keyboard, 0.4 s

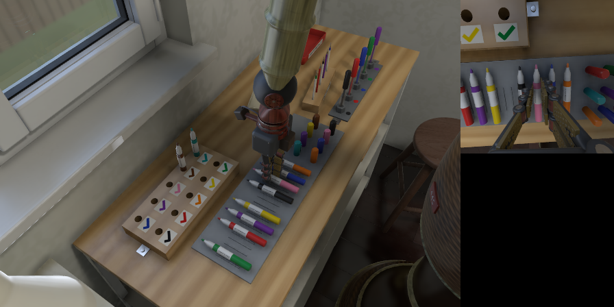R 55 721 554, -1 100 3, 56 -2 83, 14. Camera 755, -4 76 65, 100 6 0

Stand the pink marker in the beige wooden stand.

> a3 r14 w1 i2 e1 j3 x14
